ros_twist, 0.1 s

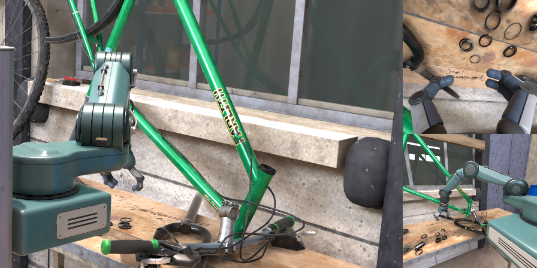R 559 303 112, 29 14 -95, -33 94 4, 49, tips 0 -32 109, 10 31 110, -10 31 110. Camera -670 -1009 604, 75 64 -18, 66 -75 6

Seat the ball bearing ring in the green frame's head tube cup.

twist: {linear: {x: 0.053, y: 0.062, z: -0.116}, angular: {x: 0.01, y: -0.04, z: 0.04}}
gripper: {position: 0.049}
thumb: {thumb_x: 0.000, thumb_y: 0.000, thumb_z: 0.000}
index: {index_x: 0.000, index_y: 0.000, index_z: 0.000}
middle: {middle_x: 0.000, middle_y: 0.000, middle_z: 0.000}
